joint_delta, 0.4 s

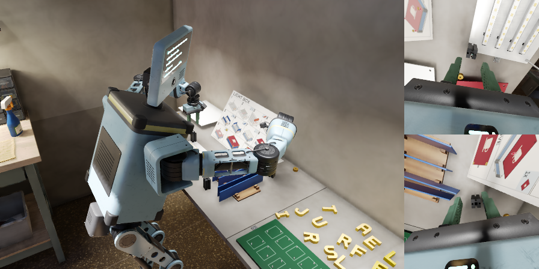R joints 111 30 -86 68 101 -89 97, 594 -183 985, -10 21 -97, 85 52 3, 42. L joints 115 59 -89 116 -88 92 -33, 440 283 990, 0 0 -100, -100 0 0, 41. Torso joints 444. Base. Camera -341 -1061 1842, 46 73 -51, 85 -53 1

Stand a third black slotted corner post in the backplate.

R475490502419499511502500 L500500500501500500500500 B500500500
